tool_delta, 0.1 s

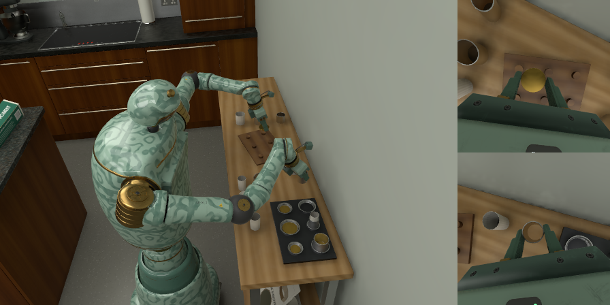R 235 945 1041, 43 86 28, 55 0 -83, 39. L 113 943 1399, 29 95 7, 23 0 -97, 49. Base. Camera 1028, -4 62 79, 100 6 0

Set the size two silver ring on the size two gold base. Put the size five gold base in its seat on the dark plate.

R493521469499499503490 L503550492499500502489 B500500500
